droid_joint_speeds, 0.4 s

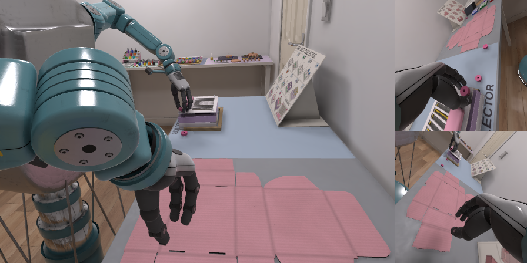R joints 76 79 -77 105 114 -59 -54, 432 -334 166, 0 0 -100, 34 94 0, 26, tips 15 26 124, 24 67 126, 6 67 125. L joints 59 105 -88 122 115 -24 -53, 315 402 91, 1 0 -100, -71 70 -1, 28, tips 15 -24 125, 24 -68 125, 7 -67 126. Torso joints 299. Base. Camera 514 -613 418, -13 91 -39, 99 11 -6

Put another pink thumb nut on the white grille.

[0.00, 0.00, 0.00, 0.00, 0.00, 0.00, 0.00, 0.73, 0.000, 0.000, 0.000, 0.000, 0.000, 0.000, 0.000, 0.000, 0.000, 0.02, 0.09, 0.12, 0.09, -0.02, -0.10, 0.11, 0.68, 0.000, 0.000, 0.000, 0.000, 0.000, 0.000, 0.000, 0.000, 0.000, 0.000, 0.000, 0.000, 0.000]
